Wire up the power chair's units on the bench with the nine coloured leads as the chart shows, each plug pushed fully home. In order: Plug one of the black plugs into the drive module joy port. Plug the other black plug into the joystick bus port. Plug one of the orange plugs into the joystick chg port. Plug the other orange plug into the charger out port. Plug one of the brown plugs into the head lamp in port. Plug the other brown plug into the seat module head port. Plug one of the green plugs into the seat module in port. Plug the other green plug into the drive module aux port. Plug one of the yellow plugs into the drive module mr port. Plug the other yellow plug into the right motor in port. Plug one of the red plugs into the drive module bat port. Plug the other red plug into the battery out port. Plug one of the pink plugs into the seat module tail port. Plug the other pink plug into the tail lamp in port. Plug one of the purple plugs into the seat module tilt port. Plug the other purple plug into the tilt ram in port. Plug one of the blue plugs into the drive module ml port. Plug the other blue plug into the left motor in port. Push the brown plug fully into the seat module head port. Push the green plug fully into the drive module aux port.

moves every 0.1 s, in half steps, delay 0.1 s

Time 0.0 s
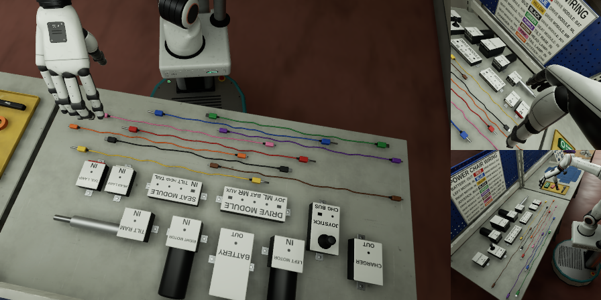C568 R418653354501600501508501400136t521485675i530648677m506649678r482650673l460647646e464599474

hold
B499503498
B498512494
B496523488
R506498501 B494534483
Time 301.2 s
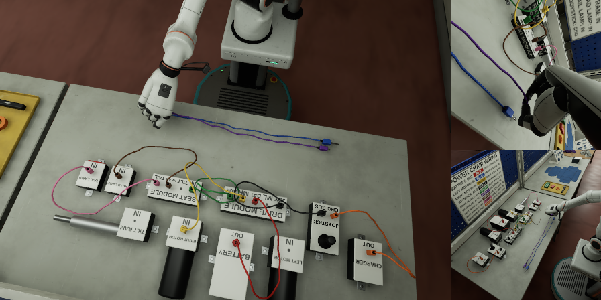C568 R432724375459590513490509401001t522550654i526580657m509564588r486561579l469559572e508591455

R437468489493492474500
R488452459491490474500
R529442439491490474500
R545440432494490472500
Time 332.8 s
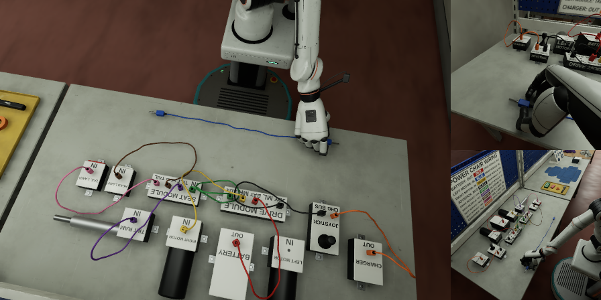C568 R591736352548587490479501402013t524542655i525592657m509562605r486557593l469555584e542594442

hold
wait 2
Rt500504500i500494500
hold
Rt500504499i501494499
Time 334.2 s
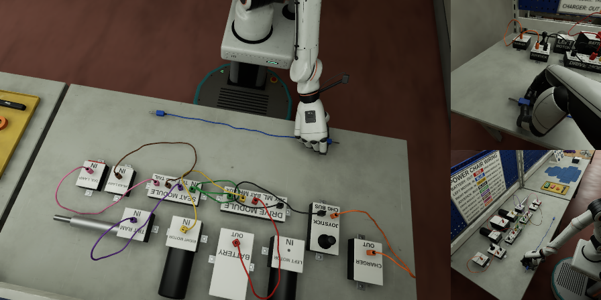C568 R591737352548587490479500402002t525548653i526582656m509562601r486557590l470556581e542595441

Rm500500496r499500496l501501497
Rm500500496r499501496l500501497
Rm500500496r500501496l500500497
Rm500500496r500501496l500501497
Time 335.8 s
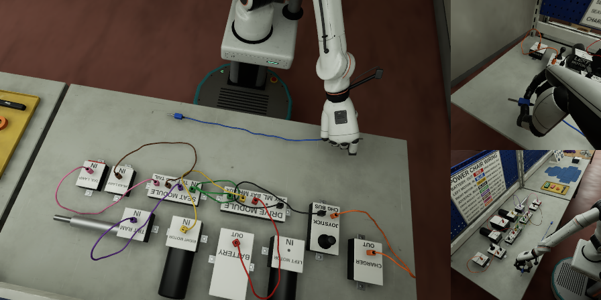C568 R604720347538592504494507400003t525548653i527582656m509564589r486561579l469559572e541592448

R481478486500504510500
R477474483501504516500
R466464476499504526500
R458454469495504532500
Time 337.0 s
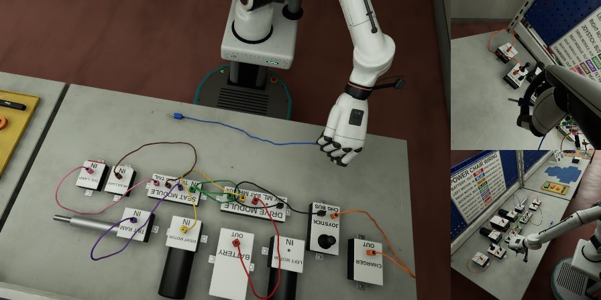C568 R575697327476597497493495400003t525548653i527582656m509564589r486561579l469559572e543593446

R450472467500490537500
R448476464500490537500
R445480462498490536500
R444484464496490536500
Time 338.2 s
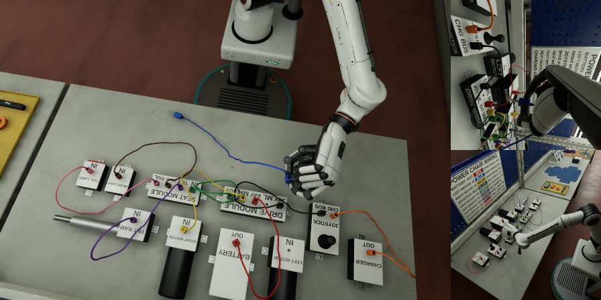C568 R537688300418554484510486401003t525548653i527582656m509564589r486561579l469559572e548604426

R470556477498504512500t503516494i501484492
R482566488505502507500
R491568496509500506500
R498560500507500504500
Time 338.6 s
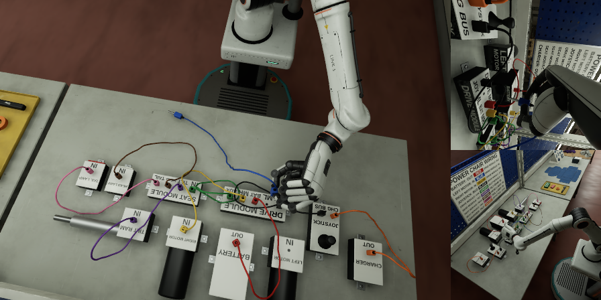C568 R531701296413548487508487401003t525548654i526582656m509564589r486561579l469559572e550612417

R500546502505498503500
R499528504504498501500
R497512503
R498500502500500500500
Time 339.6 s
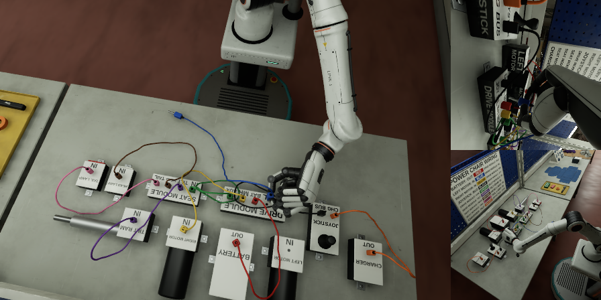C568 R530710296412547489509492401003t526548654i526582657m509564589r486561579l469559572e552615414

hold
R500508502506500501500
R500518502514500501500
R498520498516502501500
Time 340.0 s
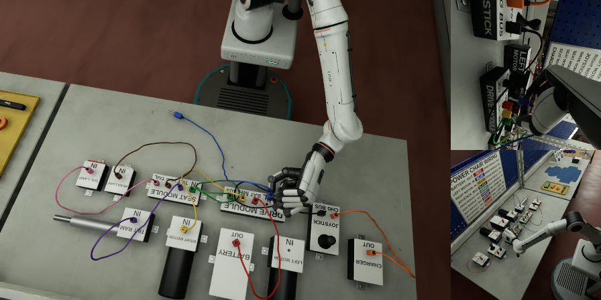C568 R531712296412546491509497400003t526548654i526582657m509564589r486561579l469559572e552616413

R497514495514502501500t501517492i503483491
R498508491
R498502489
R498500491
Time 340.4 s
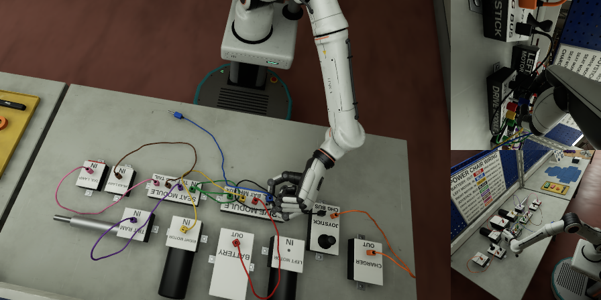C568 R531714294412546495508504400003t525548654i526582657m509564589r486561579l469559572e552619410

R497498495
R496498499
hold
hold
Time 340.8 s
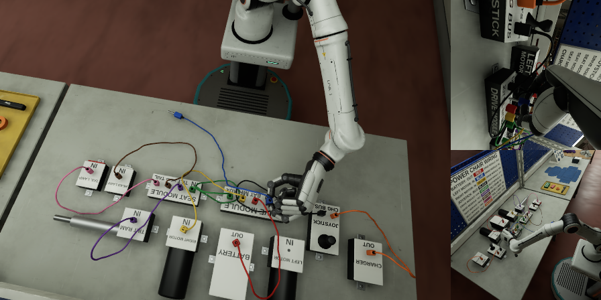C568 R530714293412547495508504400003t525548654i526582657m509564589r486561579l469559572e552620410

R500498502
hold
R500504502498500500500
R500510502497498497500
R500514502
R498510502498500500500
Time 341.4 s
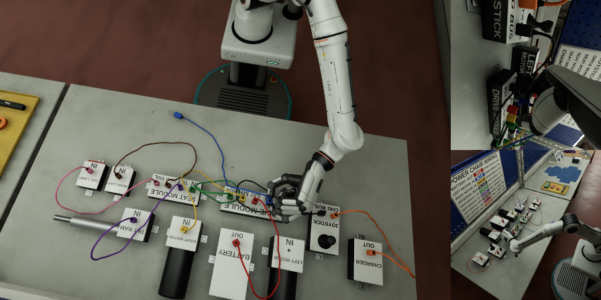C568 R531716293412548493509502400003t525548654i526582657m509564589r486561579l469559572e552620410

hold
hold
hold
R500502502
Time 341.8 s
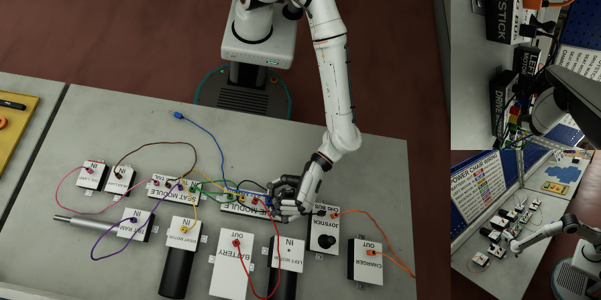C568 R531717293412547493508501400003t525548654i526582657m509564589r486561579l469559572e552621409

R498506502
R497510503
R497512503
R497514505498500500500
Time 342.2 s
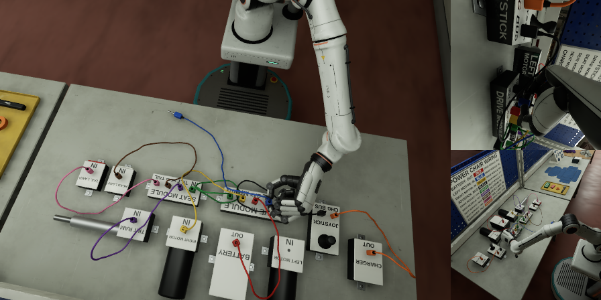C568 R531718293412548493508501400003t524549654i525582657m509564589r486561579l469559572e553621409

R497516505496500499500
R497514505494500501500
R497514505494500501500
R497518505496498501500
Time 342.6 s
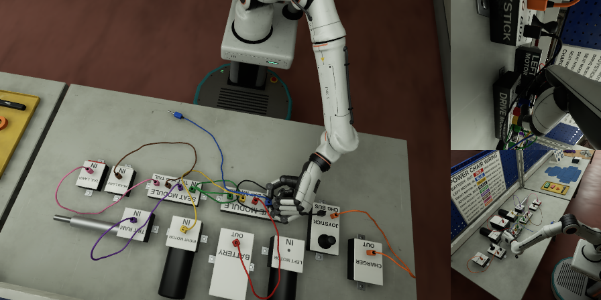C568 R530720293413548491508497400003t524549654i525582657m509564589r486561579l469559572e553622408

R497522505498498502500
R497524505498500500500
R497528505
R497528505
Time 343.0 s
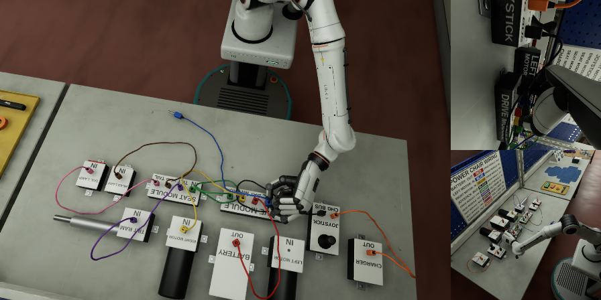C568 R531721293413549489508493401003t521549653i525582657m509564589r486561579l469559572e553622408

R495530505
R495524505503500505500
R497524505
hold
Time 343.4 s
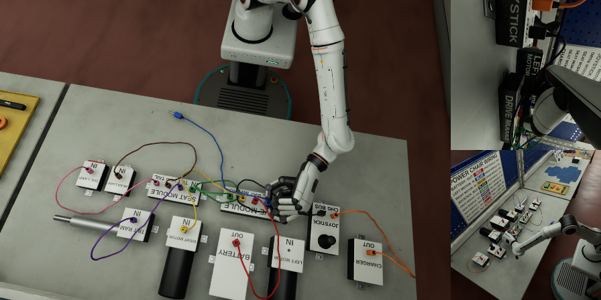C568 R531724293413549490508493401003t521549653i525582657m509564589r486561579l469559572e553623407

hold
hold
R496520507
R498522510
hold
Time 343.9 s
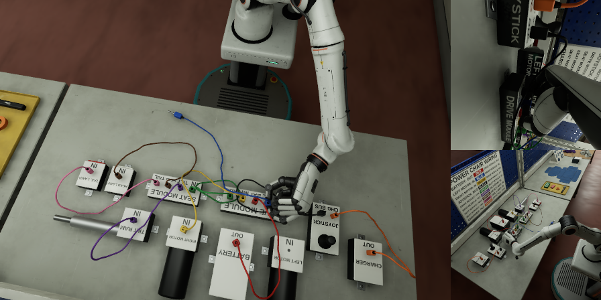C568 R531724293414549490508493401003t521549653i525582657m509564589r486561579l469559572e553623407

hold
R499510504
R500500502t505511496i502488494m500499504r500499502l501499502
R500498500t504501499i500500497m500497510r500499506l501498505
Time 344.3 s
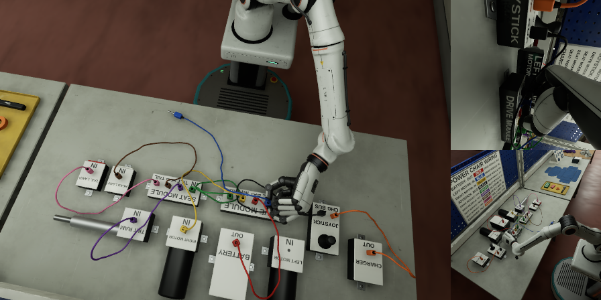C568 R531724293413549490508494400003t522548654i526582657m509564590r486561580l469559573e553623407

Rt503494501i499508499m500500510r500497512l502496509
Rt502494501i499510500m500499508r500498507l501497509
Rt501495501i499509501m500500506
Rt500498500i499503501m500500506r500500503
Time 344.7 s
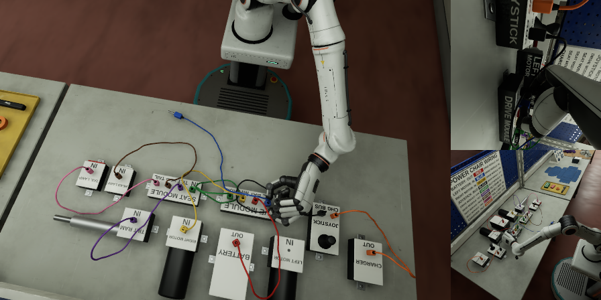C568 R531723293413548489509494401013t524542655i525591656m509562600r486558590l470555583e553623407

R497500503m500500510l500500502
R505480505i500499500
R515456505m499501508r500499502
R527426506
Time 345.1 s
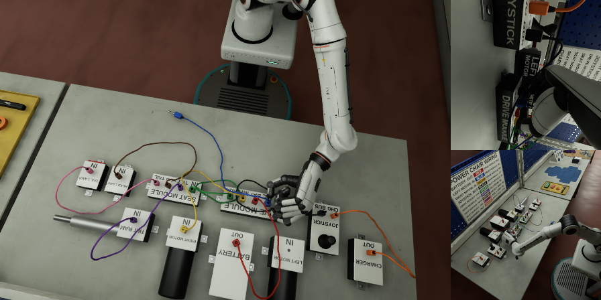C568 R533719293413548489509494401014t524542655i524592657m509561609r486558593l470555585e554621409

R532404511m499500500
R519398525500504500500m500500496
R493414541500506500500m500500495
R461444557502508500500m500500497
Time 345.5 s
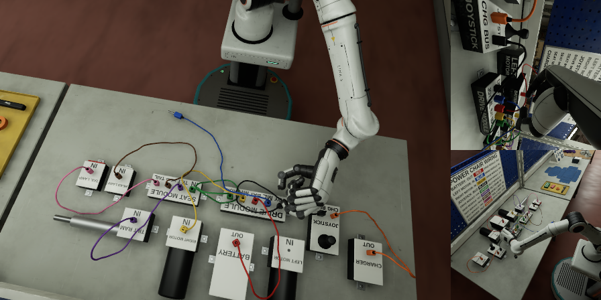C568 R537699298412547491507494400013t524542655i525591657m508562607r486557594l470555585e552611418

R434472570502510498500m500500499
R419492575502510498500
R416496576502510500500
R418498577502514500500
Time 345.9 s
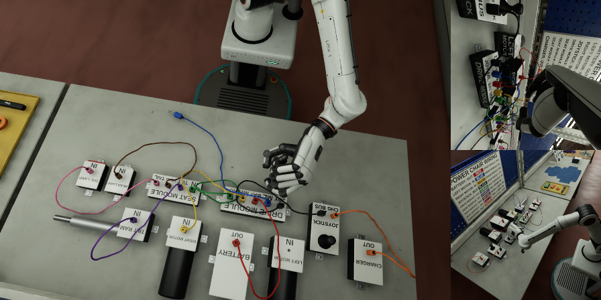C568 R521695314412548496502495400013t524542655i525591657m509562606r486557594l470555585e545601429

R419498575502516500500
R417500574504516499500
R416502576504516499500
R416502576502516498500
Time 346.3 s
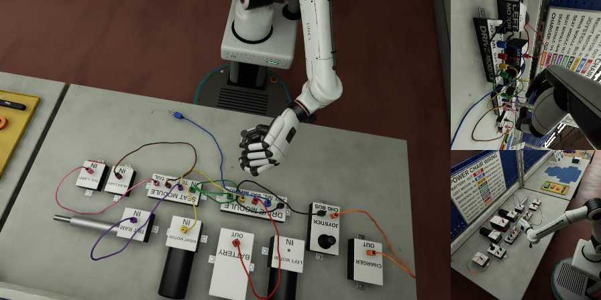C568 R504695330413549506491497400013t524542655i525591657m509562606r486557594l470555585e538595438

R418504577502516500500
R419508575504516501500
R419512573502516498500
R419516573502516498500
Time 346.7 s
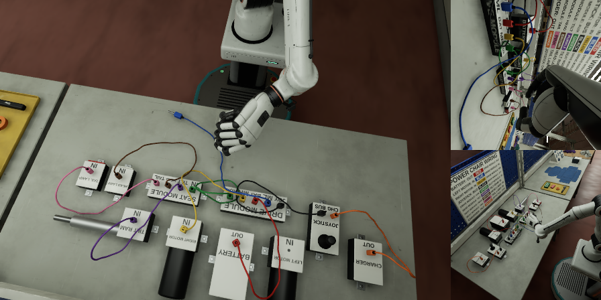C568 R487697347415550516480498402013t524542655i525591657m509562606r486557594l470555585e533592446

R419520575502516498500
R421528571502516500500
R422534569502514500500
R427546566502514498500
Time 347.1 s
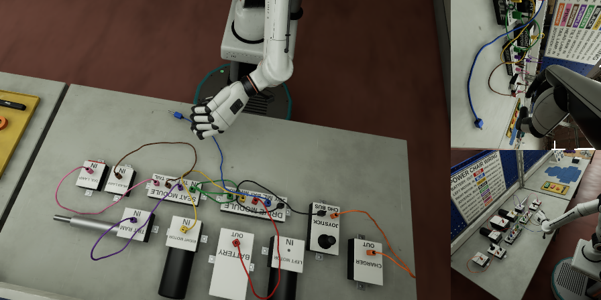C568 R470703363418550526470500405013t524542655i525591657m509562606r486557594l470555585e528590450

R431554563502514498500
R441564555502512500500
R452566545502510500500
R467558532500508500500
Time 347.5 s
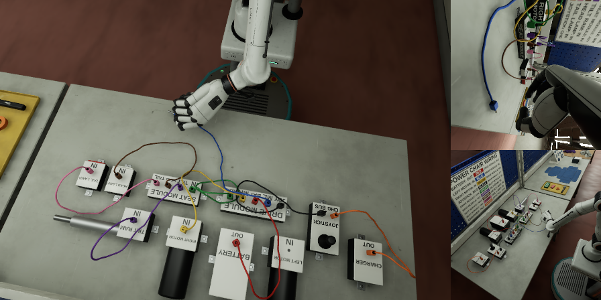C568 R457716376421551535461502408013t524542655i525591657m509562606r486557594l470555585e525593443

R482544517500504500500
R492526507500502500500
hold
hold
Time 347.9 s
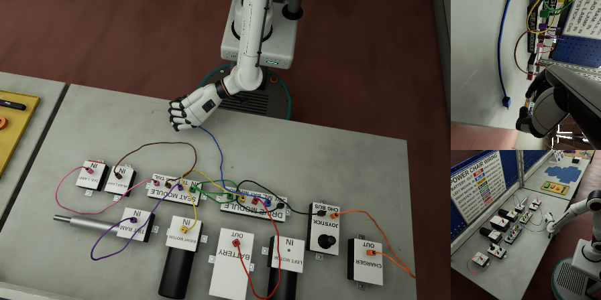C568 R454722378422551537458502409013t524542655i525591657m509562606r486557594l470555585e523595438

hold
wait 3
R502500500
hold
hold
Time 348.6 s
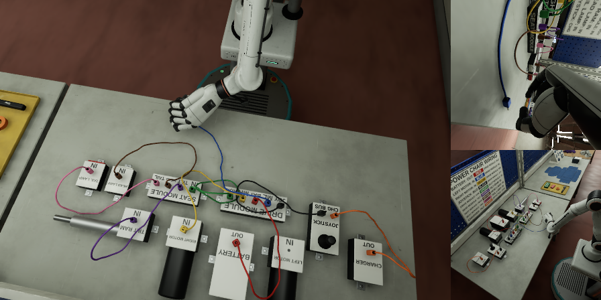C568 R455722378422551536459501409013t524542655i525591657m509562606r486557594l470555585e523595438

hold
R497508505t500501500i500499500
R496518509
R496530511500502498500
R496538511
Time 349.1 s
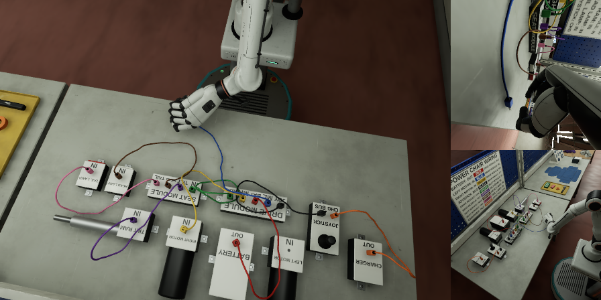C568 R454725379422551537458502409012t524542655i525591657m509562606r486557594l470555585e522596435

R496538507498502498500
R497534505499502496500
R497528503
R500520502
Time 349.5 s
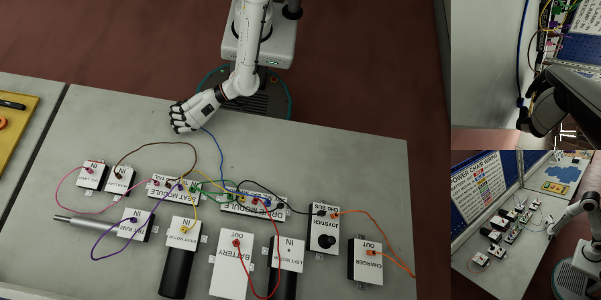C568 R454733380424553538457502410012t524543655i525591657m509562606r486557594l470555585e521600428

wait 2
R500500502
hold
Rt501502500i500497500
Rt501504500i501495500
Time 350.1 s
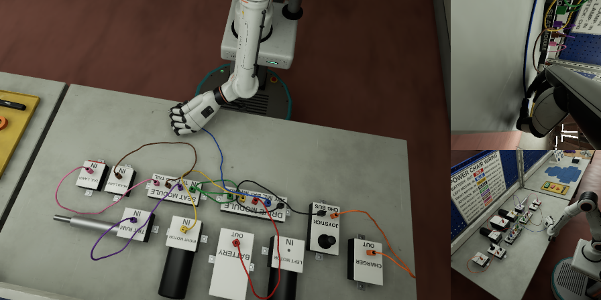C568 R454735380424553538457502410012t524543654i525590657m509562606r486557594l470555585e521601428

hold
Rt501504500i501495500
Ri500495500
Rt500502500i500495500
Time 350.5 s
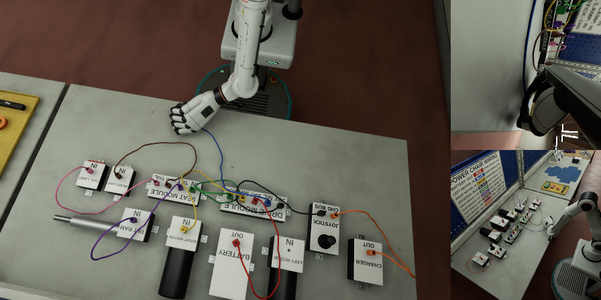C568 R454735380424553538457502410005t524547655i526585657m509562606r486557594l470555585e521601428

Rt500503500i500494500
Rt501502499i501496498m500500499
Rt502508496i502491495m500500496r500501496l501501497
Rt502514493i503485491m500500495r500500496l501501496
Rt502515492i503485491m500500495r500500496
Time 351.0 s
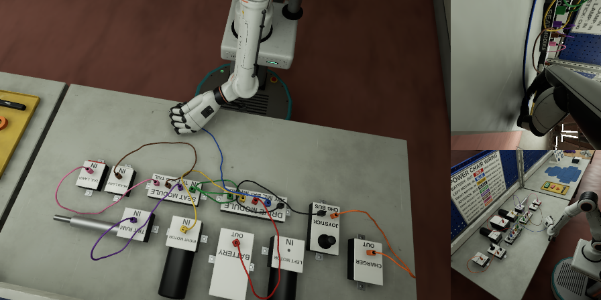C568 R454735380424553538457502410002t524548654i526583656m509562603r486558592l470556583e521601428

Rt502516493i503484492m500500495r500500496l501501496
Rm500500496r500500496
Rm500500496r500501496l501501497
Rm500500496r500501496l500501497
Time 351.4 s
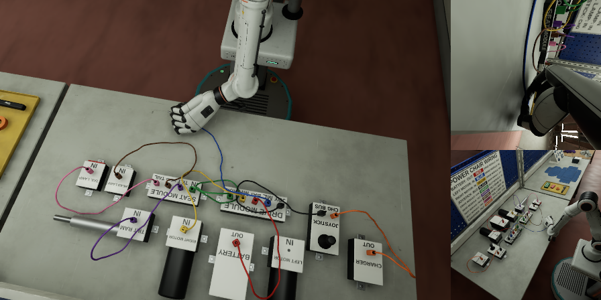C568 R454735380424553538457502410002t524549654i526582656m509562597r486557587l470557578e521601428

R500496502m500500496r499501496l500501497
R502474498m500500496r499501496l500501497
R504446493498500498500t502514494i502485492m500501496r499501497l500501497
R512420480496502491500t502512495i502488494r500501497l500501497
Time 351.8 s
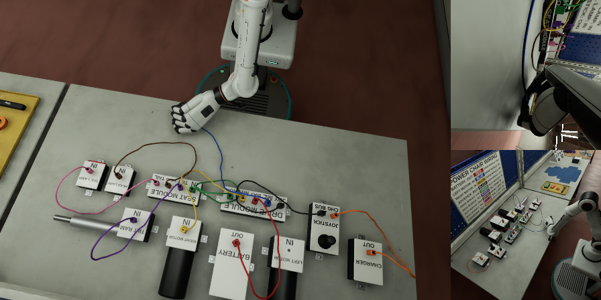C568 R454731379424553537457502410002t524549654i526582657m509562592r486558582l469558574e522597433

R522406472492502482500t501510496i501489495m500502498r500502498
R531404458489502475500t502512495i502488494
R537414451488502471500t502514494i502486493r499502499
R542424439486502468500t502515493i503485492
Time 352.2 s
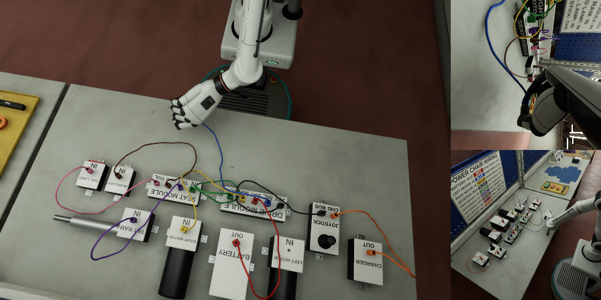C568 R460713372433566534456502410003t524549654i526582657m509564589r486560579l469559572e525590453

R547430432484502468500t502516493i503484491
R552440429484502468500
R553450425484500468500
R555458422484500468500
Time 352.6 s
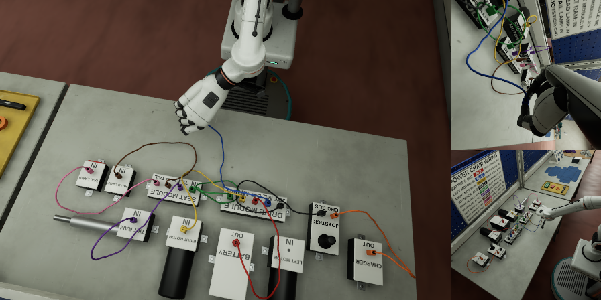C568 R472700356451583526456502410003t524549654i526582657m509564589r485561579l469559572e526589458

R558464420484500468500
R558470418484502468500
R558476420484502468500
R558484420484500468500
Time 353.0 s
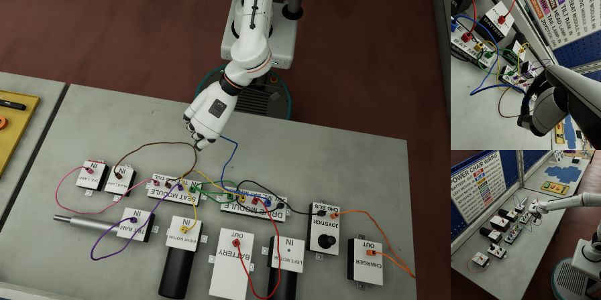C568 R485694337471594517455503411003t524549654i526582657m509564589r485561579l469559572e525590452

R559484416482500468500
R559488416482500468500
R560490419482500468500
R560494419482502468500
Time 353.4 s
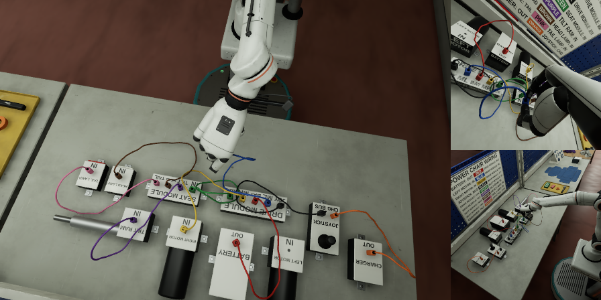C568 R500691318494600506456503410003t524549654i526582657m509564589r485561579l469559572e525593443

R558494418482502468500
R560496419482502468500
R560498419482500468500
R560500419482500468500
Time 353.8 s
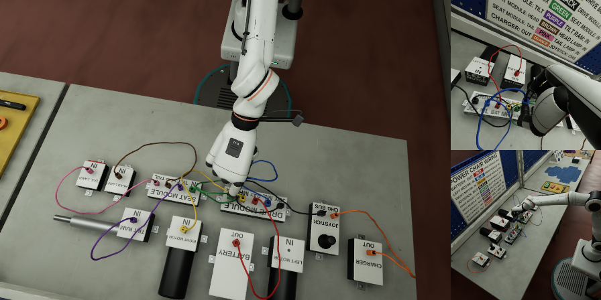C568 R514690299517598495455503411003t524549654i526582657m509564589r485561579l469559572e524598432

R558500418482502468500
R560502419482502468500
R561502417482502468500
R560504419485502474500
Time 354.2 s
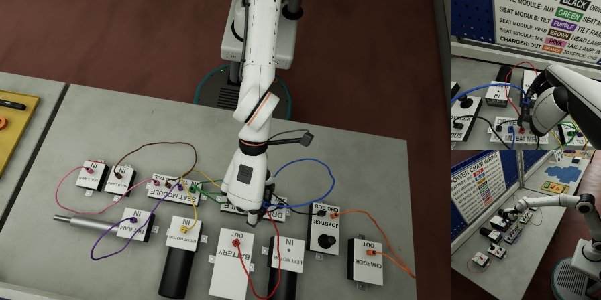C568 R529690280538591485455504411003t524549654i526582657m509564589r485561579l469559572e524606420

R560510421488502481500
R557522426490502488500
R548534437
R531540460497502497500
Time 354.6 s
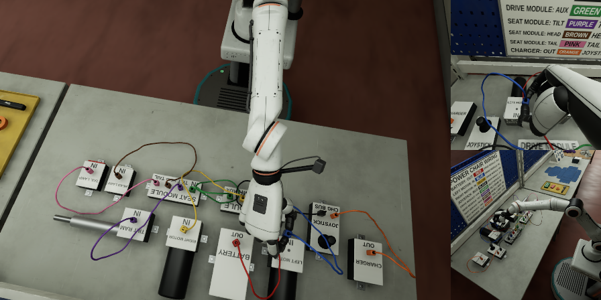C568 R542693262548585479455503411003t524549654i525582657m509564589r485561579l469559572e526617407

R516542483
R503524497
R500508502
Rt503514493i503485492
